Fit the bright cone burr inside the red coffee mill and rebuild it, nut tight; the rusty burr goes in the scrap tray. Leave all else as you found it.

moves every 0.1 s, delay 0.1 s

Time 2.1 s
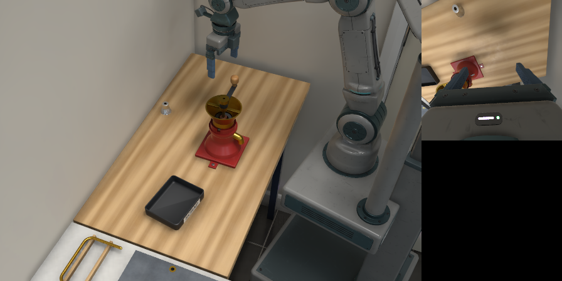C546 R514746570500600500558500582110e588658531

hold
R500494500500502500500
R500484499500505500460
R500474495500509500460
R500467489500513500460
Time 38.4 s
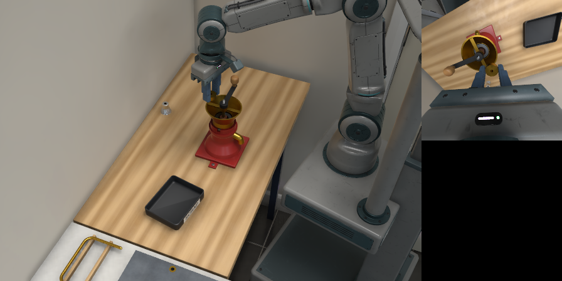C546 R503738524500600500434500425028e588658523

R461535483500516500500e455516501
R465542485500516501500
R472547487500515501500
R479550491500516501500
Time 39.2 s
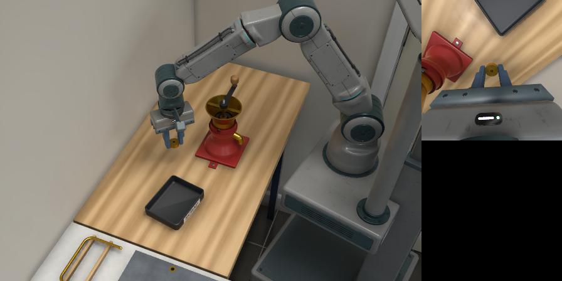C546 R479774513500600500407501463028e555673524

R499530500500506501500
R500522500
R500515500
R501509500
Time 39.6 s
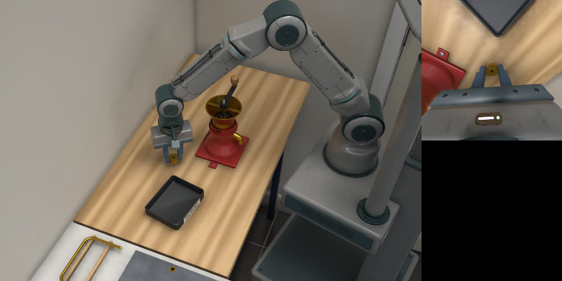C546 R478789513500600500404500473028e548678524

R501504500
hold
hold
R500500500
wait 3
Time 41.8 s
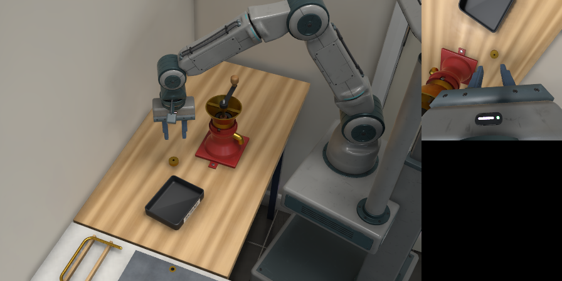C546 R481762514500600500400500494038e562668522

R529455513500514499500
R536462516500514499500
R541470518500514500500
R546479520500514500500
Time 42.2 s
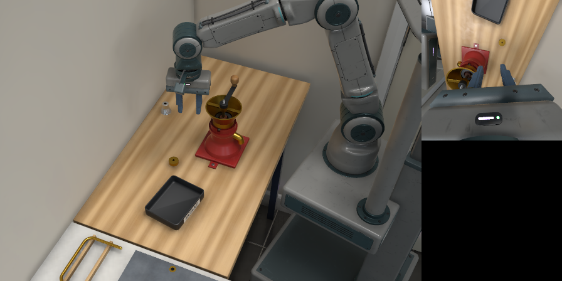C546 R493742520500600500401500515038e578660522

R546488520499513499500
R537500516500511499500
R525511511500508499500
R512520506500505500500
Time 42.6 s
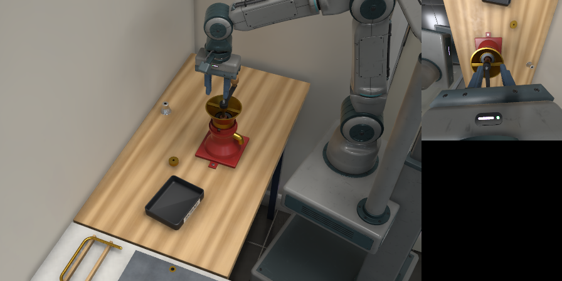C546 R511737527500600500406500533038e596656521

R504523502500503500500
R501521500
R500516500
R500509500
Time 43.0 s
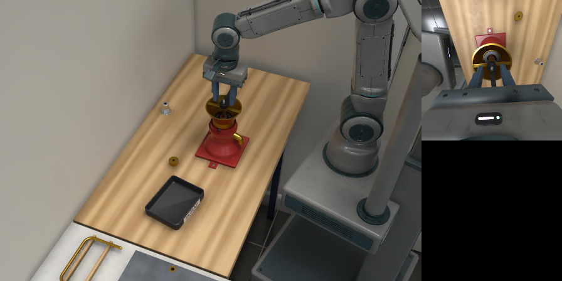C546 R515746529500600500408500538038e597656521

hold
hold
R500500500500500500462
hold
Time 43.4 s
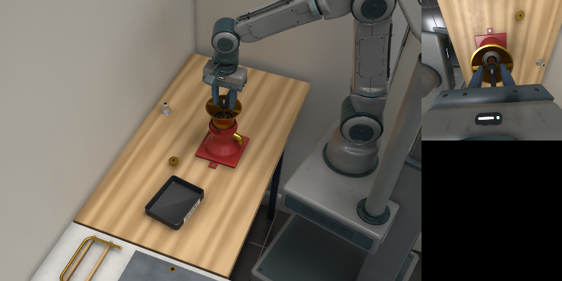C546 R515748529500600500408500538038e596656521

hold
hold
hold
hold
R500492500
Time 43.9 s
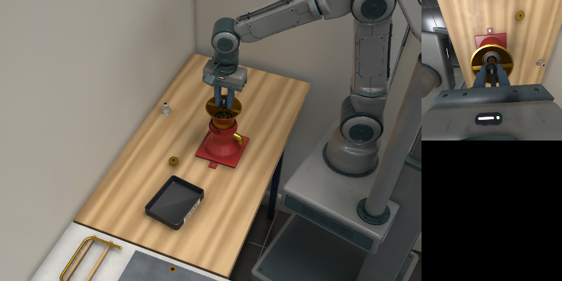C546 R515748529500600500408500538024e596656521

R500485500
R501481500
R500481501
R498481506
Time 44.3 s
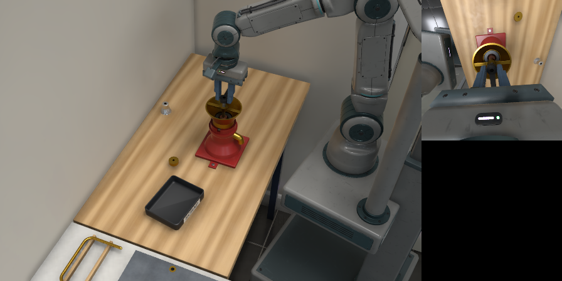C546 R515742529500600500408500538024e598656520

R495484512
R490493524
R486503534
R483512542
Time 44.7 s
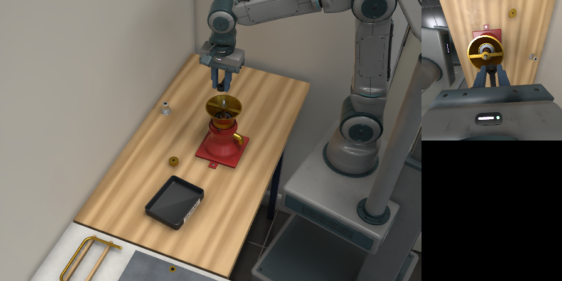C546 R512737536500600500408500538024e597656521

R482519544
R483526542
R484532538
R487537533
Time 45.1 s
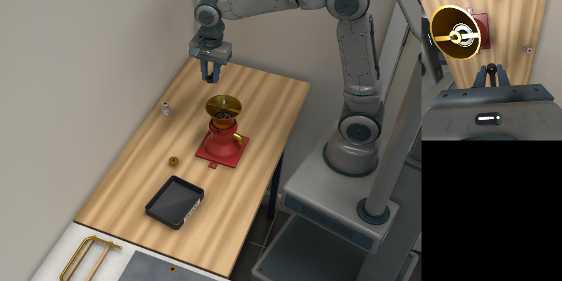C546 R504746554500600499408500538024e585659527

R489541528
R491545522
R493548517e472514511
R495550512
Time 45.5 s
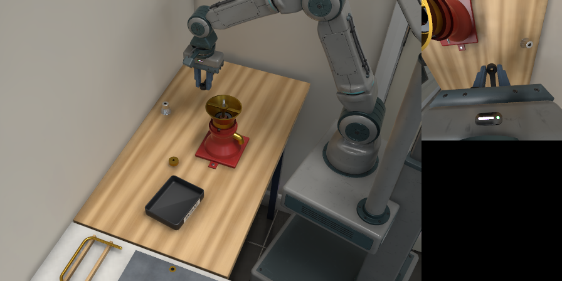C546 R500765565500600499408500538024e573664535

R497549507501500500500
R499542505
R500534502
R500525500
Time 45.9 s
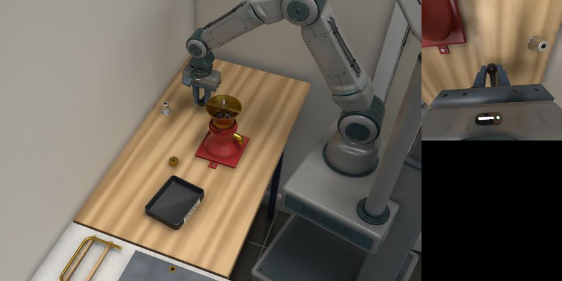C546 R498784568500600500408500538024e562670539

R500518500
R500512500
R500508500
R500504500
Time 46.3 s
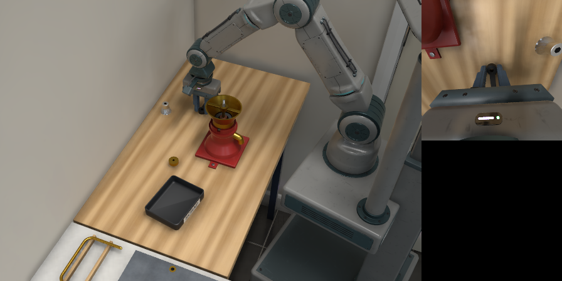C546 R499792568500600500408500538024e558673541

hold
hold
R500500500
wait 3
R500500500500500500514
hold
hold
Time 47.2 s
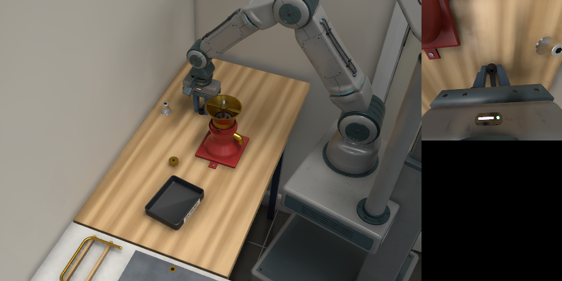C546 R498792568500600500408500538026e558674541

hold
hold
hold
R500492500
R500484500500501500500
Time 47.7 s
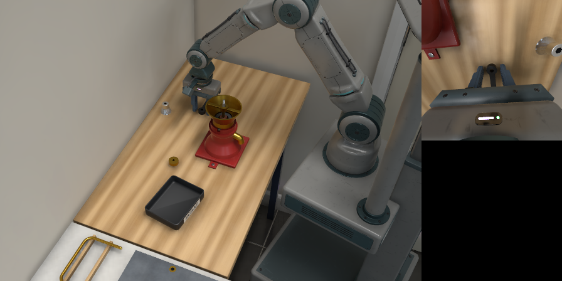C546 R499792568500600500408500538038e558674541

R500475500500506500500
R501470499500511500500
R501468499500515500500
R501468498500518500500
